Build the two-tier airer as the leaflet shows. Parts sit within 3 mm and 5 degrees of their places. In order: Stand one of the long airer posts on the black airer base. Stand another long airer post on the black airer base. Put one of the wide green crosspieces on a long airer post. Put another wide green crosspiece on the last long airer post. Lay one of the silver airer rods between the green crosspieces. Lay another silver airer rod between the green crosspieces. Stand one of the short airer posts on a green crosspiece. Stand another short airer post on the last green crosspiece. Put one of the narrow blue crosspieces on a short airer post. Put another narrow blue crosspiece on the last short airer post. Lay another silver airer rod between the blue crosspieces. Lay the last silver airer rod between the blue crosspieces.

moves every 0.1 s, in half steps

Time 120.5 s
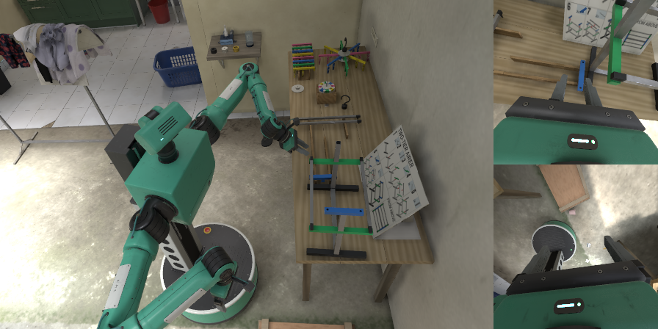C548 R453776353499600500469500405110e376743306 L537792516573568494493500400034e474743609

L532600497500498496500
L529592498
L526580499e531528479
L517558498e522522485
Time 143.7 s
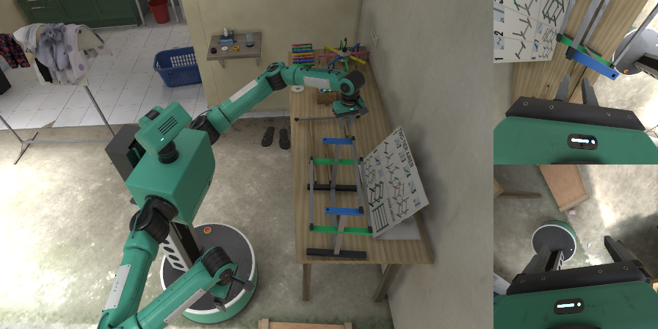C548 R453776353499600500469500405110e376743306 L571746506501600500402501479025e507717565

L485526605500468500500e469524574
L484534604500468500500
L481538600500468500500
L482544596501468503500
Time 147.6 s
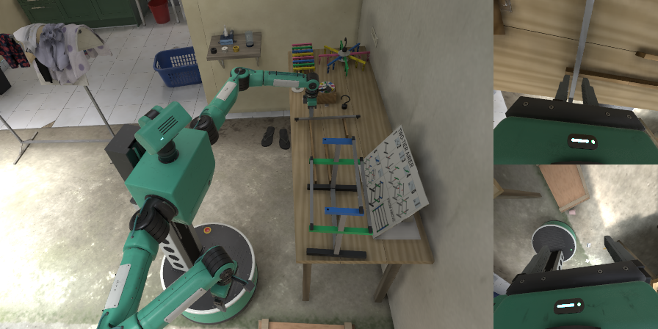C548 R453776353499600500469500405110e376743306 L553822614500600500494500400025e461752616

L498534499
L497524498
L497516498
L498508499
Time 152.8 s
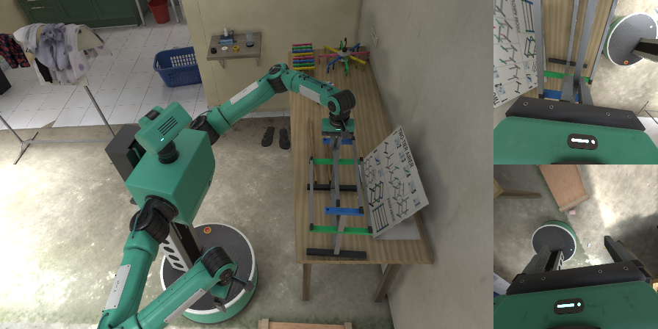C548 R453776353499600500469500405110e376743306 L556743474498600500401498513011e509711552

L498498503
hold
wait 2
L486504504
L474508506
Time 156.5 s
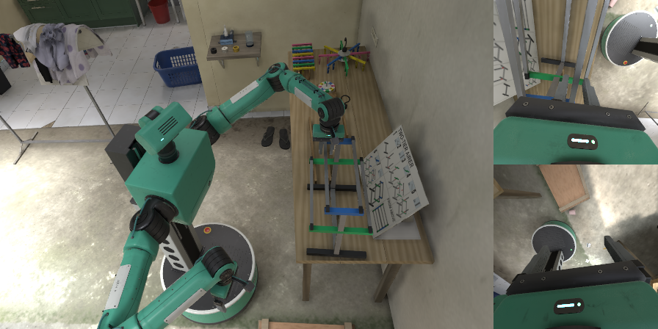C548 R453776353499600500469500405110e376743306 L548751476498600500401498513035e508715559

L494462506
L480462518
L464468535
L447472552e474494549
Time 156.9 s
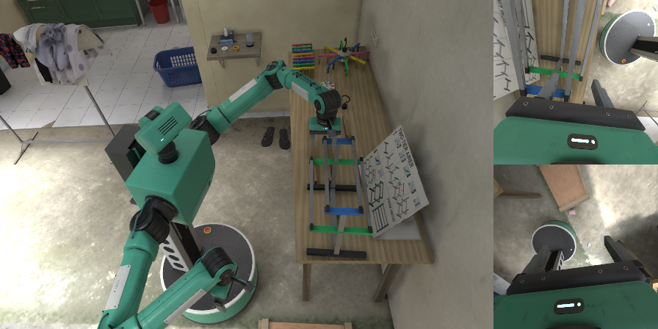C548 R453777353499600500469500405110e376743306 L544744480498600500401498513066e506713562

L435474564e466496563
L429476567e462500566
L429476567
L437478561
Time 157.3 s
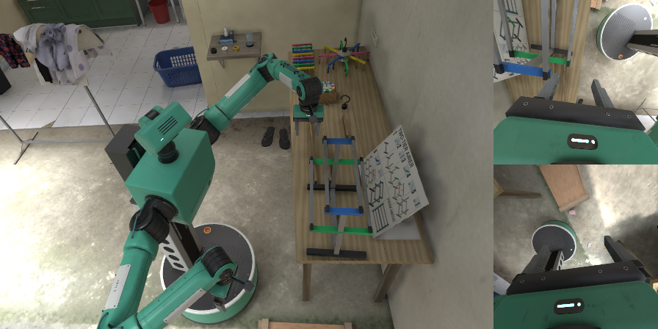C548 R453776353499600500469500405110e376743306 L530739494499600500401499513066e498713577

L447482552
L460488537e475502532
L474492524e480492518
L487496511
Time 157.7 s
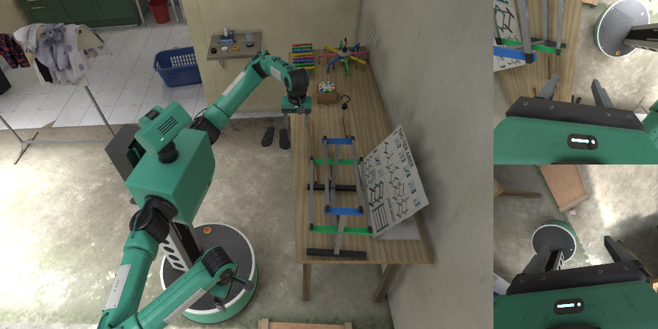C548 R453776353499600500469500405110e376743306 L522736502498600500401498513066e492713585

hold
hold
hold
hold
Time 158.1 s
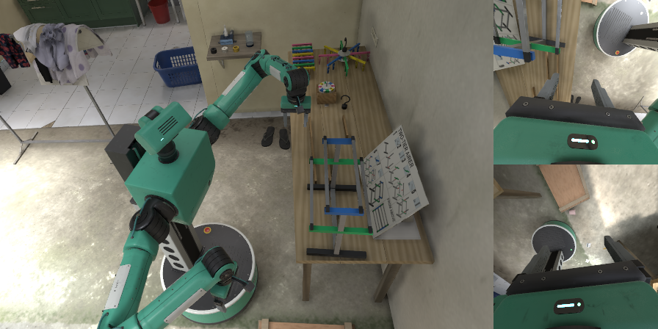C548 R453776353499600500469500405110e376743306 L521736503498600500401498512066e491713585

hold
hold
hold
hold
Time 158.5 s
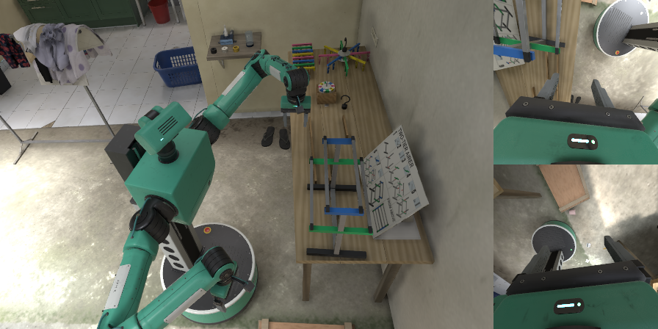C548 R453776353499600500469500405110e376743306 L521736503498600500401498512066e491713585

hold
hold
hold
hold
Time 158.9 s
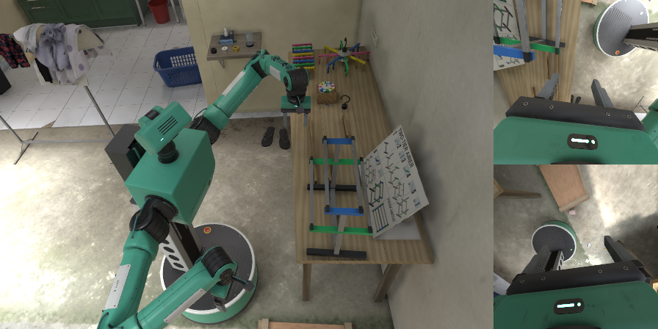C548 R453776353499600500469500405110e376743306 L521736503498600500401498512066e491713585

done
